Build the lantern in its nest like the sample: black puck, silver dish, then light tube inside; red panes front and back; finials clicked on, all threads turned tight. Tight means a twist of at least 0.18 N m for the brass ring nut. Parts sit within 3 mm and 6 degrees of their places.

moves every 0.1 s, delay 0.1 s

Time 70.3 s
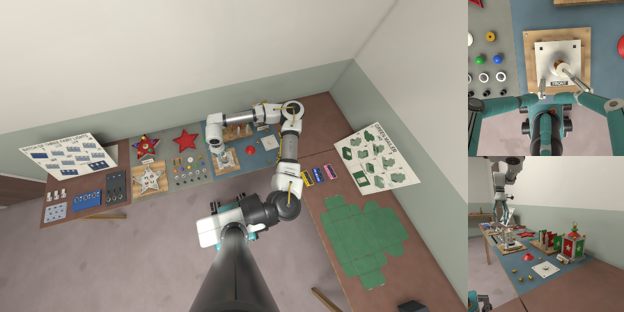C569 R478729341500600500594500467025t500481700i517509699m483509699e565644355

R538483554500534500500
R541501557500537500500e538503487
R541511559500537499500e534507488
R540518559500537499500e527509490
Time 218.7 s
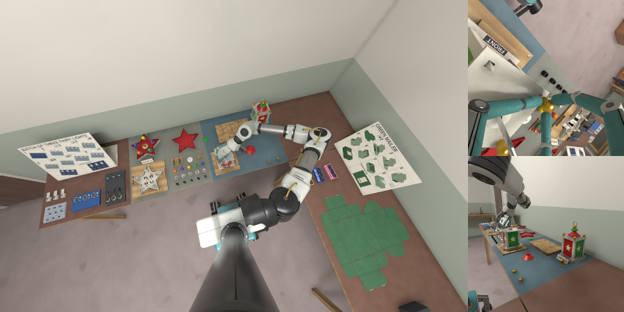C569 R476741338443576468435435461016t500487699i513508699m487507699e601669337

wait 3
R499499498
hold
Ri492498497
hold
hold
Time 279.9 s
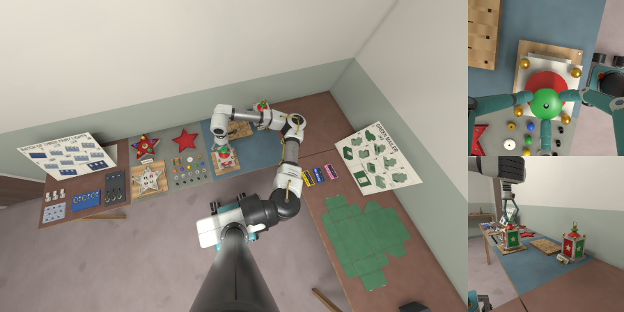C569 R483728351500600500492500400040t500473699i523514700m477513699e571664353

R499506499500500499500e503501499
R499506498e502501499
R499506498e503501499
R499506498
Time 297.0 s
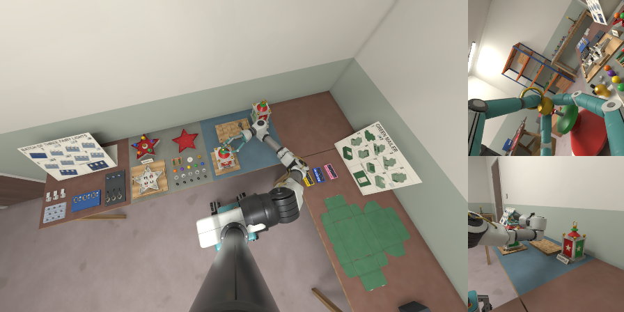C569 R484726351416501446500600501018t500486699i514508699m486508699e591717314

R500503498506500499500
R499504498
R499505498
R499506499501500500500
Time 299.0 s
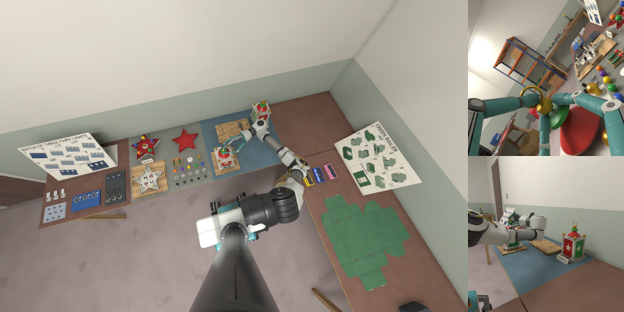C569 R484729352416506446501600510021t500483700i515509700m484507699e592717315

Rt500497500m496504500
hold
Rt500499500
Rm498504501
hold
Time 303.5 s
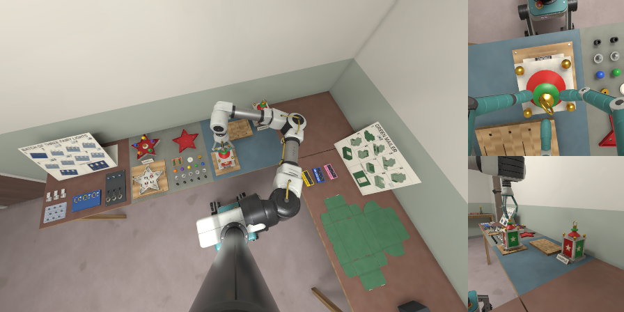C569 R484724351500600500408500539042t500473700i523514700m476514700e571663353

R500515498
hold
hold
hold
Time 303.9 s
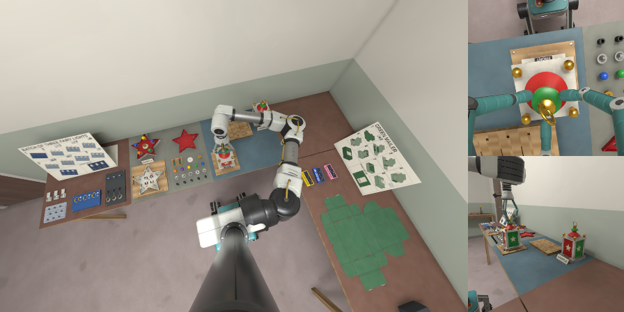C569 R484729350500600500408500539042t500473700i523514700m476514700e572666352

hold
Rt500506500i495497500m505497500
Rt500512500i490494500m510494500
Rt500507500i494497500m506497500
Rt500505498i493496498m507496498
Rt500509497i489494496m512493496
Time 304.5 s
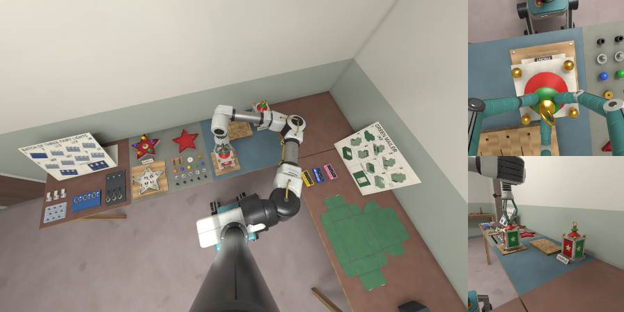C569 R484729350500600500408500539024t500483700i516509700m483509700e572666352

Rt500513496i485491494m516491494
Rt500508498i488493496m513493496
Rt500505499i491494497m510494497
R499499498500507500500
R499499499500519500500
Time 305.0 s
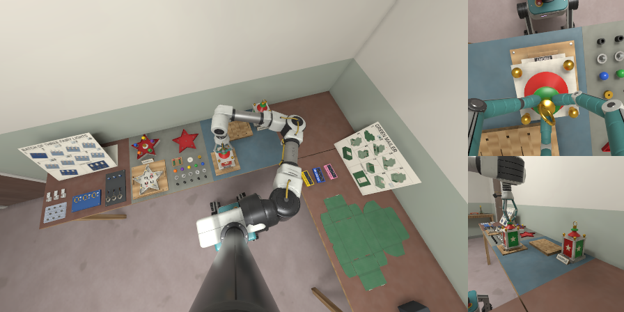C569 R484729350500600500408500539019t500486698i513508699m485509699e572666352

R499499498500535500500t500506498i491495497
R499499498500551500500
R499499498500562500500i489496497
R499499498500568500500
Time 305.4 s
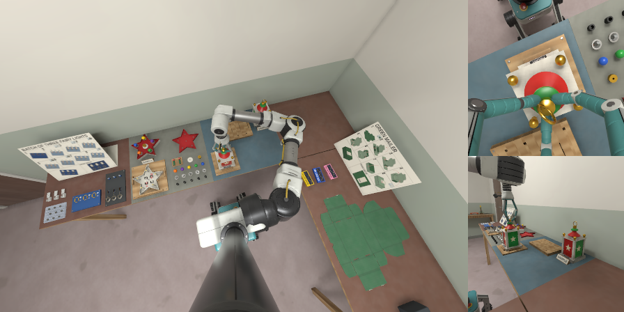C569 R484729350500600500426500567019t500485698i514507699m486509699e571667352

R499499499500570500500t500506498i488496496m510493496
R499499499500570500500
R499499499500570500500
R500499499500570499500
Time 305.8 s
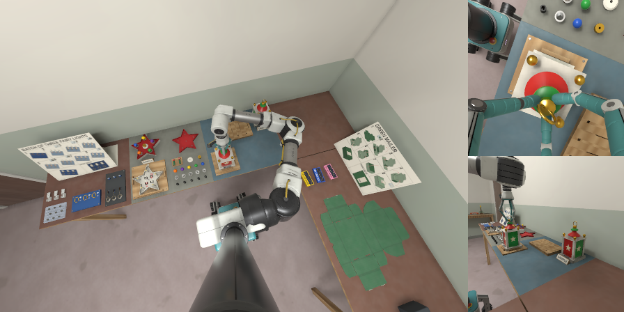C569 R484729350500600500497500600019t500485698i514507699m486509699e571669352

R500499499500570499500
R500499498500571500500i488497496m508493497
R500499498501571500500
R500499498501570500500e502504499
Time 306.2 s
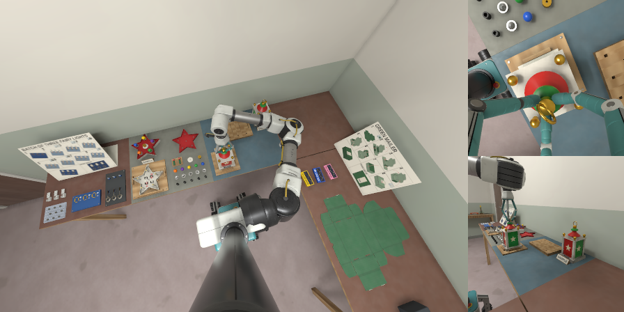C569 R484729351500600499571500571019t500485698i514507699m486509699e571672352

R500499498500570500500t500508498i486497496m509493497
R500499498500570500500t500509497i485496495m511493496e503492501
R500499498500570500500t500510497i483495494m513493495
R500499498500570499500m512493495
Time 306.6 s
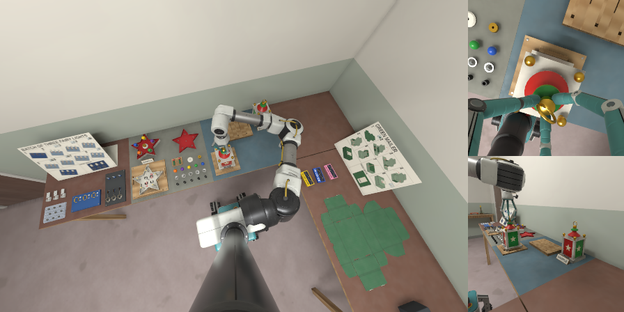C569 R484729350499600500600501497018t500485698i514507699m486507699e571672351

R500499498500571500500
R500499498500571500500
R500499498500570500500e502504499
R500499498500570500500e502498500
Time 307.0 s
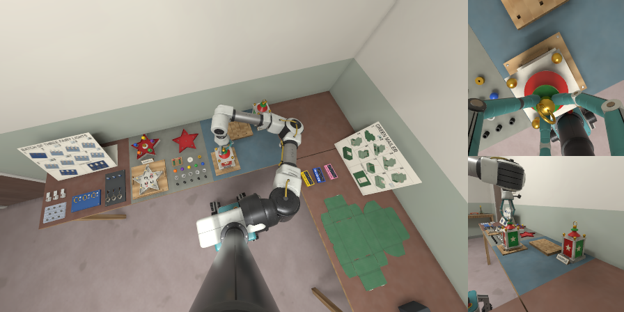C569 R484729350500600500565500424018t500485698i514507699m486507699e571672351

R500499498500570500500e503491501
R500499498500570500500i485494495m514494496
R500499498500570500500
R499499498499570500500
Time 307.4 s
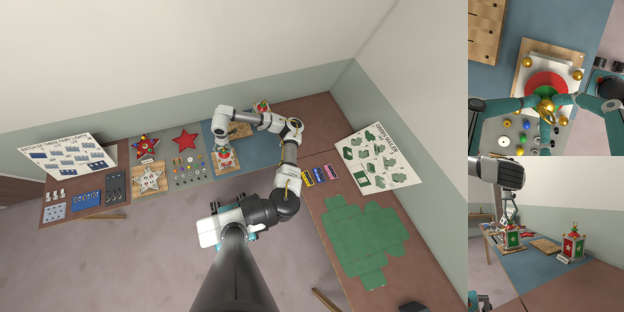C569 R484729350500600500490500401018t500485698i513508699m486507699e571670351

R499499498499571500500
R499499498500571500500
R499499498500563500500m515494495
R499499497500548500500
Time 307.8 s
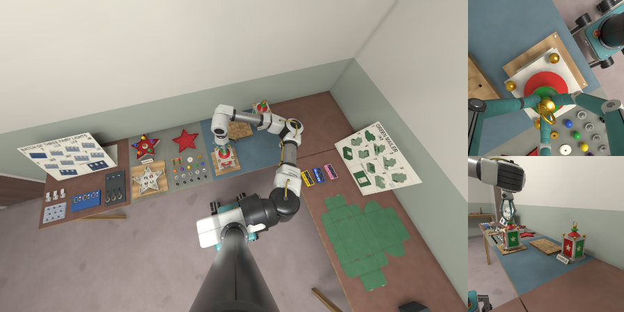C569 R484729350500600500420500440018t500485698i513508699m486507699e571672351

R499499497500531500500
R499499498500516500500
hold
hold
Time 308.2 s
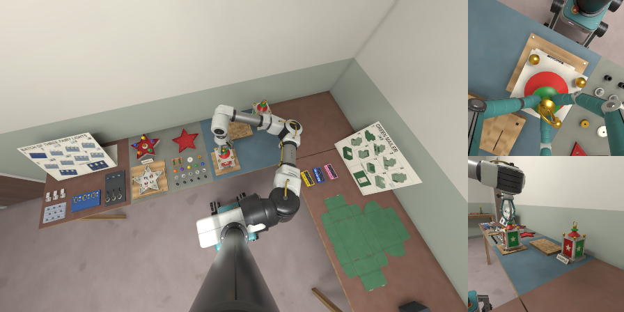C569 R484729350500600500402500481018t500486698i513508699m486508699e570674351

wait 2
Rt500505498i492496497m508497497
Rt500501500i500500501m500500501
Rt500499500i501501500m499500500
Rt500498500i501501500m499501500
Ri502501499m499501499
Rt500498500i502501500m498502500
Rt500497500i503502500m498502500
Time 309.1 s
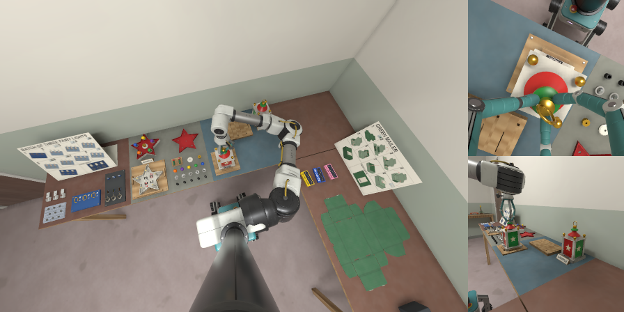C569 R484729350500600500402500482023t500483698i516509699m483509699e570674351

hold
Rt500498500m498501500
Rt500498501
R499499498500494500500i501501501e503495500
R499499498500483500500
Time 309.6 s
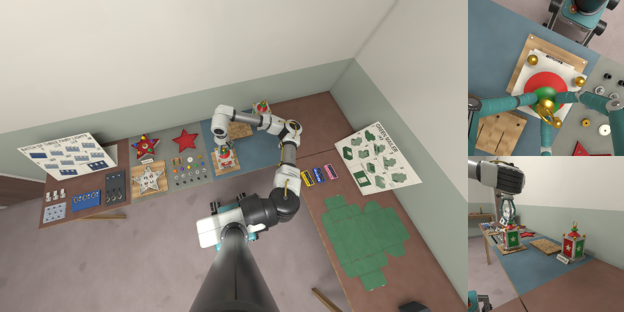C569 R484729350500600500402500482030t500479699i518511699m481511700e570674351

R499499499500468500500t500499500
R500499499500453500500
R500499499500442500500
R499499499501437500500
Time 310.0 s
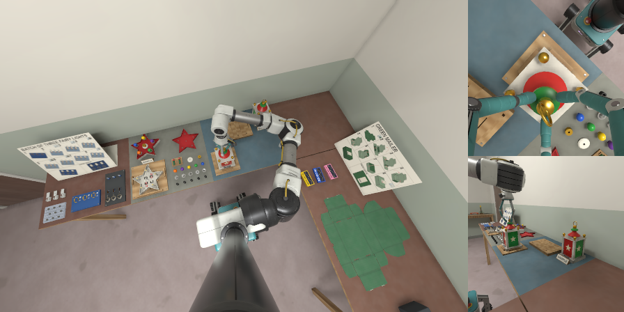C569 R484729350500600500416499445032t500478699i519511700m480511700e571672351

R499499499501435500500
R499499498500434500500
R500499498500434499500
R499499498500435499500
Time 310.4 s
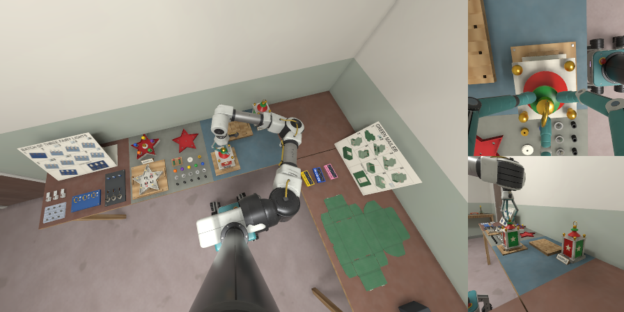C569 R484729350500600500477500403032t500478699i519511700m480511700e571670352

R499498499500435500500
R499499499500435500500
R500499499500434500500
R500499499500434500500
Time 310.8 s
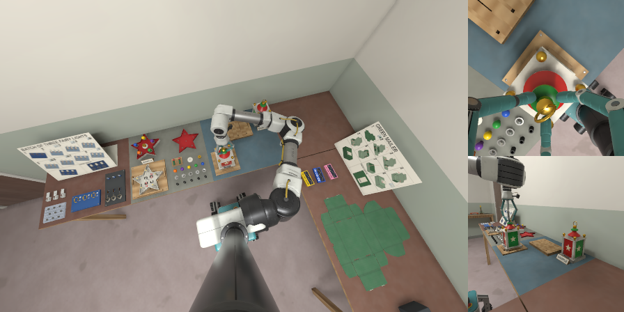C569 R484729350500600500550500414032t500478699i519511700m480511700e571669352

R499499499500434500500
R499499499500435500500
R499499498500435500500
R499499498500435500500
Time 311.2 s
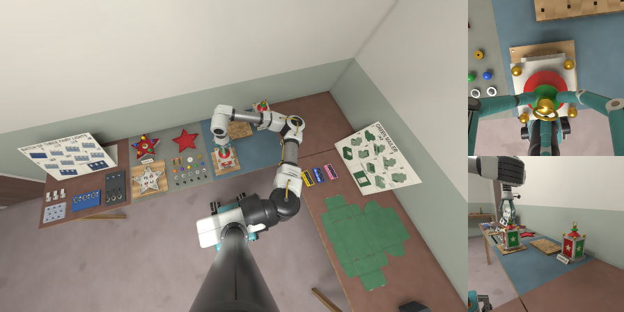C569 R484729350500600500596500473032t500478699i519511700m480511700e571667352

R499499498500434500500e505493500
R499499499500434500500
R499499499500434500500
R500499499500435500500
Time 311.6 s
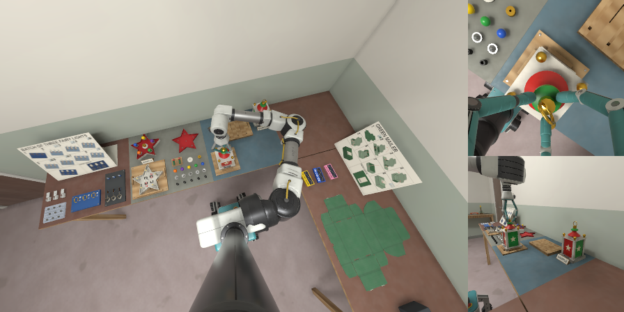C569 R484729350500600500588500547032t500478699i519511700m480511700e571665353

R500499499500435500500
R500499499500435500500
R499499498500434500500
R499499498500434500500
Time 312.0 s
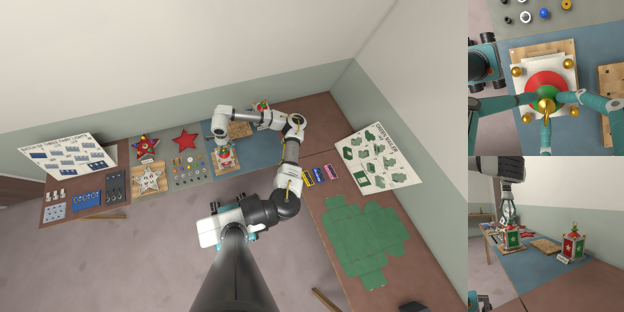C569 R484729350500600500531500595032t500478699i519511700m480511700e572664353

R499499498500434500500
R499499499500435500500
R499498499500435500500
R499498499500435499500
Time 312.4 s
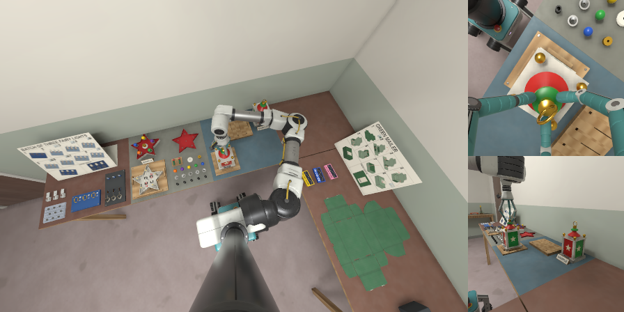C569 R484729350500600500456500590032t500478699i519511700m480511700e572663353

R499499499500439499500
R499499498500448500500
R499499498500463500500
R500499499500480500500
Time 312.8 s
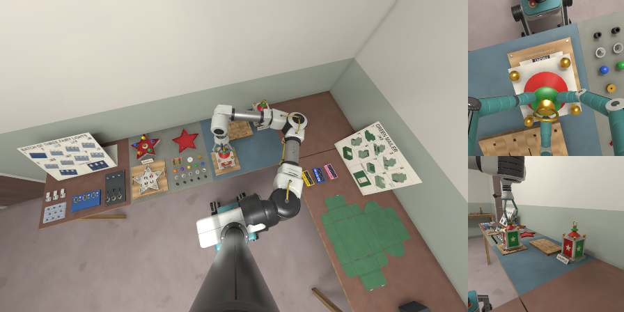C569 R484729350500600500410500543032t500478699i519511700m480511700e572662353

hold
hold
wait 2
R499499498t500505500i495497500m505498500
hold
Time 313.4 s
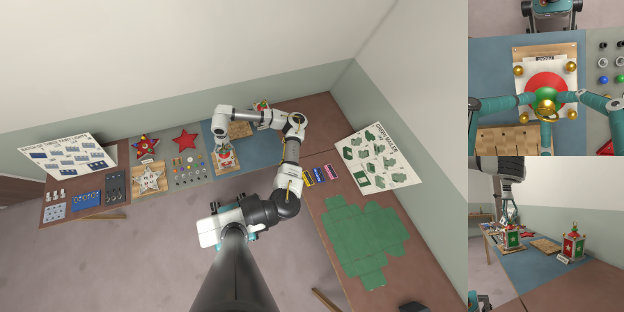C569 R484729350500600500405500532032t500478699i519511700m480511700e572662353

Rt500505500i495497500m504498500
Rt500501500i498498499
Rt500504498i493496497m507496497
Rt500508497i488493495m512493495
Rt500511496i484491494m516491494
hold
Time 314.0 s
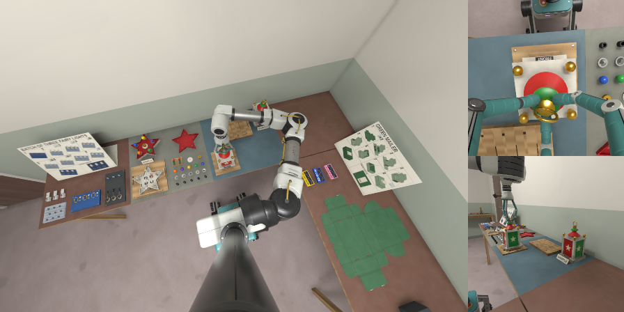C569 R484729350500600500405500532019t500485698i514508699m486508699e572662353

R500498499500506500500t500507498i487493495m512493496e503497499
R500498499500519500500
R500498499500535500500i487494495
R500499499500551500500m512491495
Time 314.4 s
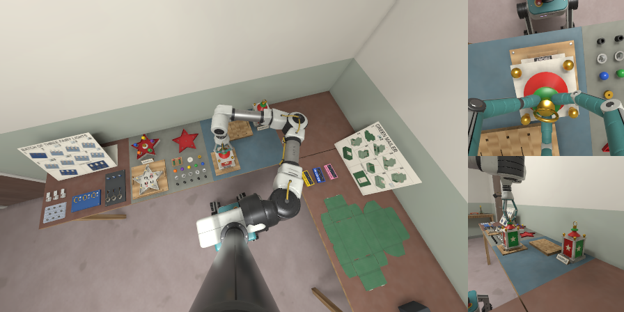C569 R484729350500600500410500543018t500485698i514507699m486509699e572661353

R500499498500562500500
R500499498500568500500t500509497i484493494m513490495
R500499498500570500500i483493494
R500498498500570500500
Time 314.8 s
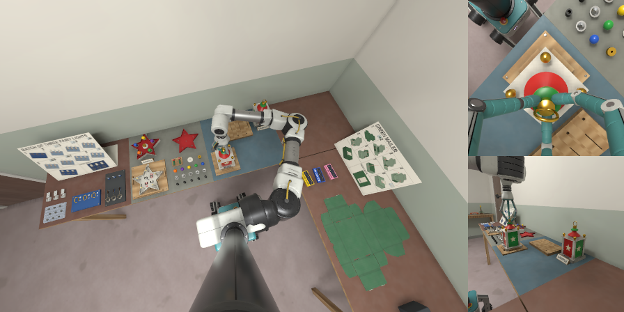C569 R484729350500600500460500592018t500485698i514507699m487509699e572663353

R500498498500570500500
R500499498500570499500e501501500
R500499498500570499500
R500499498500570500500
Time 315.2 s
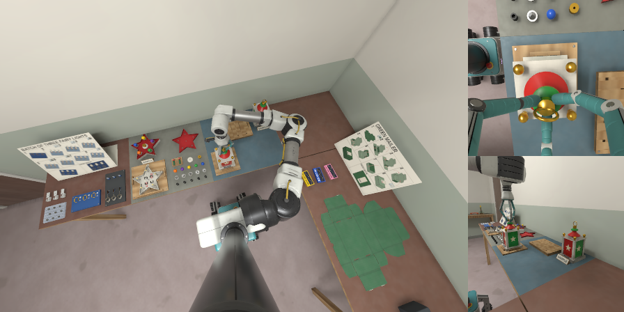C569 R484729350500600500539500592018t500485698i514507699m487509699e572664352

R500499498500570500500i483494494m511489495
R500499498500571500500
R500499498500571500500
R499499498500570500500
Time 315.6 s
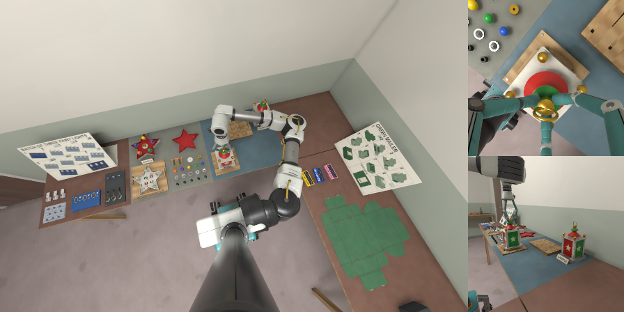C569 R484729350500600500594500534018t500485698i513508699m487508699e572665352

R499499497500570500500
R499499497500570500500
R499499498500570500500
R499499498500570500500
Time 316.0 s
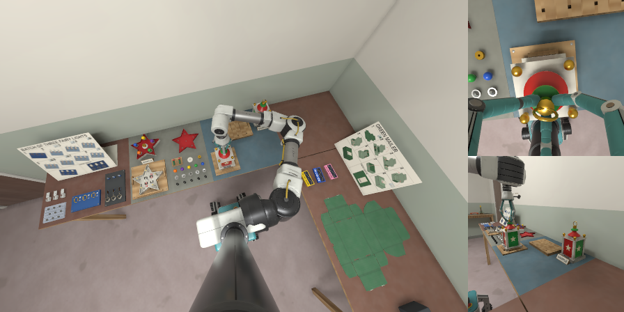C569 R484729350500600500589500454018t500484698i513508699m487508699e572667352

R499499498500570500500i485492494m511491495
R499499498500571500500e501503499
R499499498500571499500t500506499i491495497m507494498
R499499498500570499500i491495497
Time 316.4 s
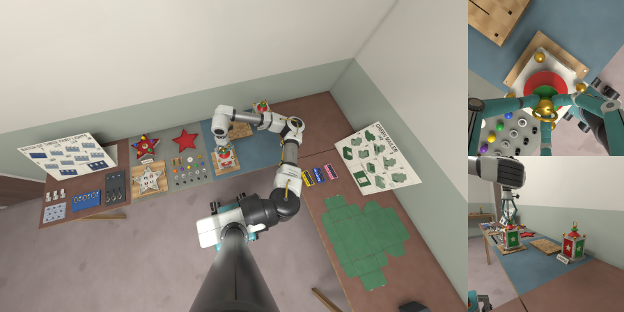C569 R484729350499600500527500404018t500484698i513508699m487508699e572669352

R499499498500570500500m507494497
R499499499500570500500
R499499499500571500500
R500499499500571500500
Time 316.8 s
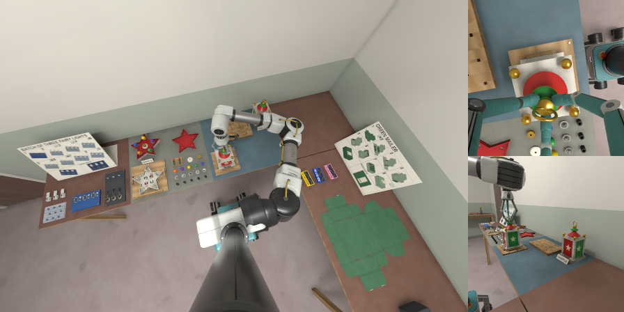C569 R484729350500600500448500414018t500484699i513507699m486508699e571671352

R500499499500565500500
R500499499500554500500
R500499498500538500500i491493497m508492497
R500499498500521500500
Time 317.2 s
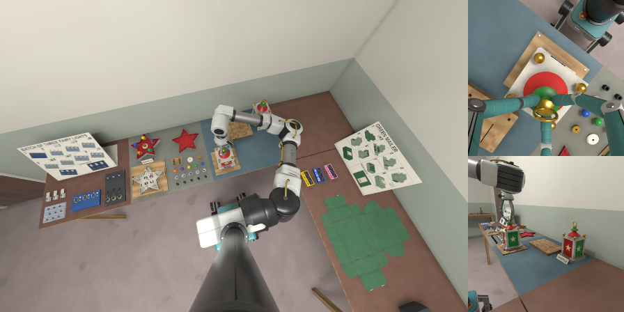C569 R484729350500600500405500469018t500484699i513508699m486508699e571673351

Rt500508497i489492495m510491495
Rt500510497i487491495m512490495
Ri487490494m513490494
Rm513490495
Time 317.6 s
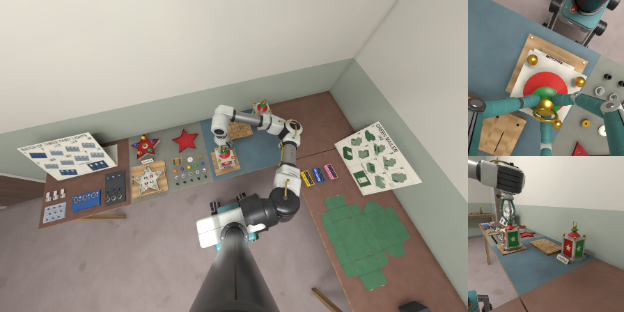C569 R484729350500600500402500482019t500484698i513508699m486509699e571674351

Rt500507498i490493496m509492496
Rt500502499i497498499m503497499
Rt500499500i501500500m499500500
Rt500499500i501501500m499501500
Rt500498500i502501500m499501500
R499499499t500497500i502501500m498500500
Ri503501500m497501500
Ri502501500
R499499499500498500500t500499500i503501500
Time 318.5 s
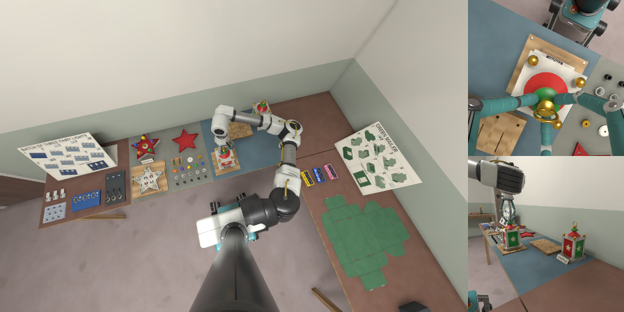C569 R484729350500600500402500481026t500481698i516510699m483510699e571674351

R499499499500488500500t500498501
R499499499500474500500t500498501
R499499499500456500500
R499499498500443500500t500499500
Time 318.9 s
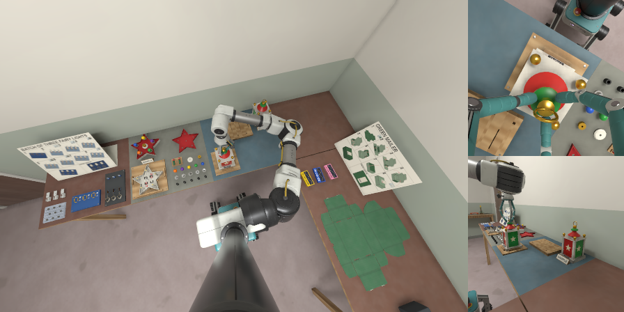C569 R484729350500600500405500470030t500479699i519511699m481511699e571674351

R499499498501435500500i501500500
R499499498501431500500
R499499499501430500500e504489501
R499498499500430500500
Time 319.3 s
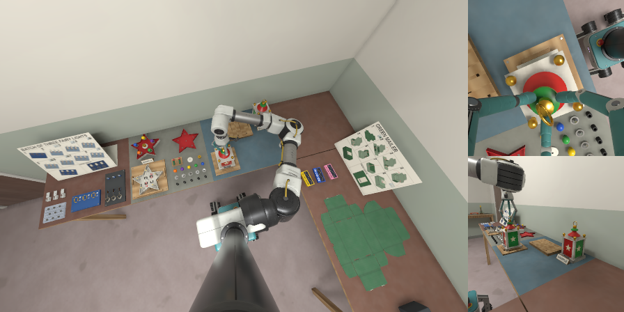C569 R484729350500600500447500415031t500478699i519511699m481511699e571672351

R500499499500430499500
R499499499500430500500
R499499499500430500500
R499499498500430500500
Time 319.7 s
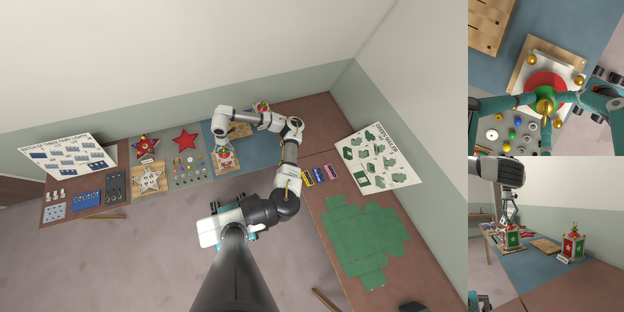C569 R484729350500600500526500403031t500478699i519511699m481511699e571668352

R500498498500430500500
R500499498500430500500
R500499499500430500500
R499499499500429500500
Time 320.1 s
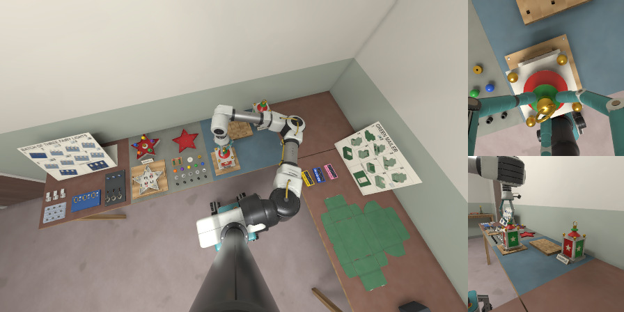C569 R484729350500600500588500453031t500478699i519511699m481511699e571667352

R499499499500429500500
R499499499500430500500
R499499499500430500500
R499499499500430500500
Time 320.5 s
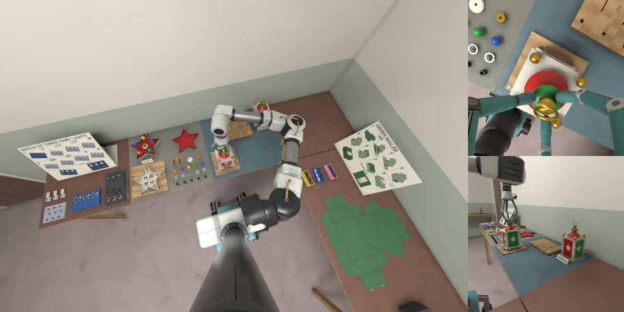C569 R484729350500600500594500533031t500478699i519511699m481511699e571665352

R499499499500430500500
R499499498500430500500e503492500
R500499498500430500500
R500499498500430500500
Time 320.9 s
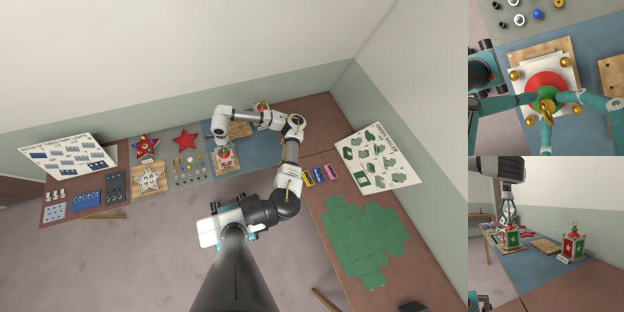C569 R484729350500600500541500591031t500478699i519511699m481511699e571664353

R500499499500430500500
R499499499500430500500
R499499499500430500500
R499499498500431500500
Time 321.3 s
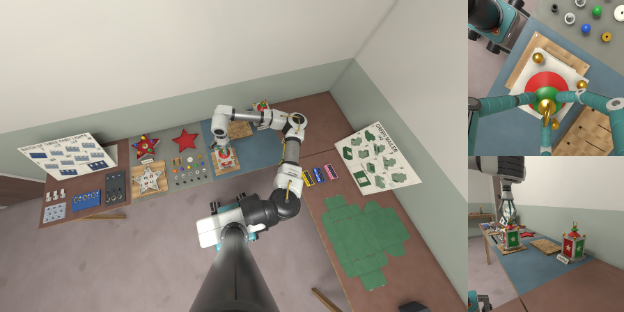C569 R484729350500600500461500592031t500478699i519511699m481511699e572662353

R499499498500440500500
R499499499500452500500
R499499499500470500500
R499499499500485500500
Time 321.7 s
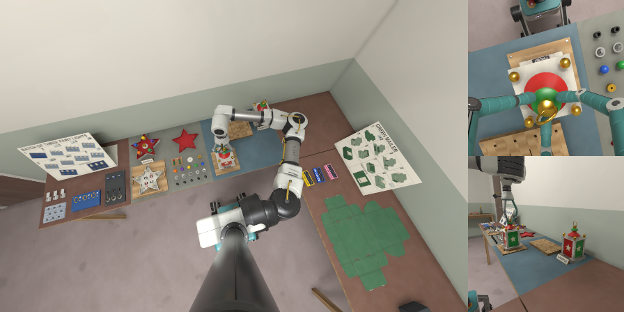C569 R484729350500600500410500544031t500478699i519511699m481511699e572661353

hold
hold
hold
Rt500502500i498499500m502499500
Rt500505500i496498500m504498500
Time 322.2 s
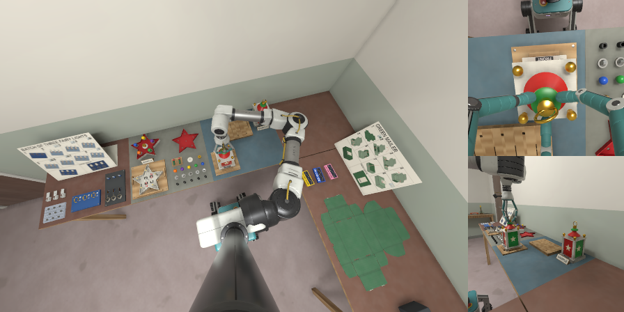C569 R484729350500600500405500531031t500478699i519511699m481511699e572661353

Ri496498500m504498500
Rt500505500i496498500m504498500
Rt500501500i499500500m501499500
Rt500504499i495497498m506496498
Rt500506498i492496497m508495497
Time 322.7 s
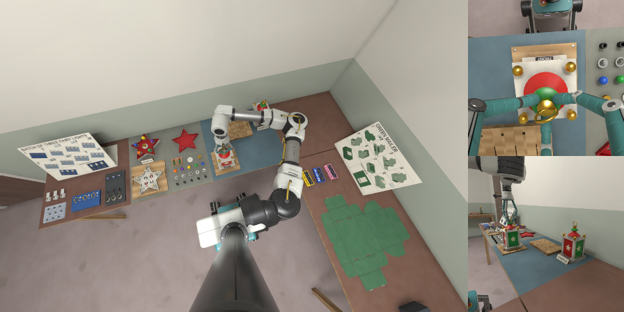C569 R484729350500600500405500532019t500484699i514508699m486508699e572661353

Rt500504498i495497498m506496497
R499498498500502499500t500505498i494497498m508496497
R499498499500512500500t500506498i492496498m509495497
R499498499500526500500i492495497m510494497
R500498499500544500500i492496497
R500499498500558500500i491498497
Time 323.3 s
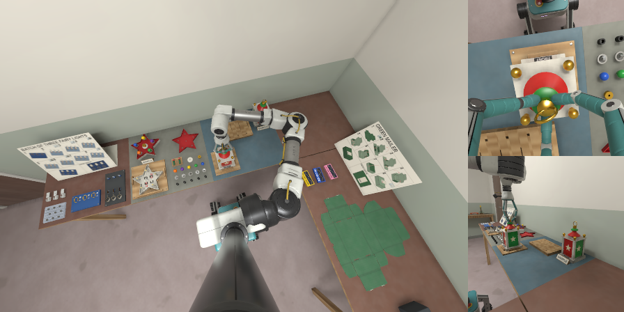C569 R484729350500600500410500543018t500485699i514506699m487509699e572661353

R500499498500566500500t500506498i490498497m508492496
R499499498500569500500e502501499
R500498498500570500500
R500498499500570499500i488498496m508491496
